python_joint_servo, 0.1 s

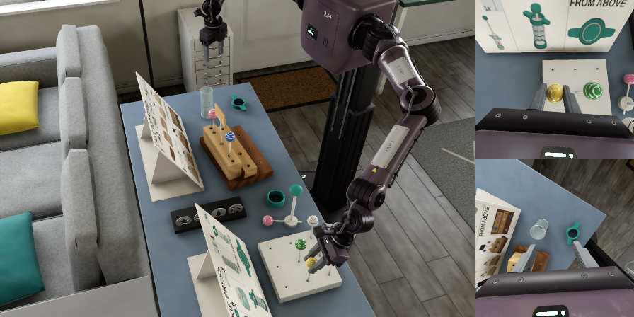R joints 129 63 -125 121 -82 14 32, 406 -287 273, 0 0 -100, -93 -36 0, 70. L joints 90 72 -123 58 -32 28 73, 551 602 127, 47 -15 -87, -31 -95 0, 30. Torso joints 867. Base. Camera 1083 1094 1257, -35 -61 -71, -87 49 2
right.servo_j([2.244, 1.104, -2.188, 2.107, -1.425, 0.240, 0.563])
right.gripper.move(0.070)
left.servo_j([1.575, 1.261, -2.139, 1.011, -0.560, 0.484, 1.279])
left.gripper.move(0.030)
torso.move(0.867)
base.move(0.000, 0.000, 0.000)

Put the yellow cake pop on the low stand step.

right.servo_j([2.244, 1.105, -2.189, 2.107, -1.424, 0.240, 0.561])
left.servo_j([1.680, 1.298, -2.129, 1.049, -0.681, 0.465, 1.223])
left.gripper.move(0.029)
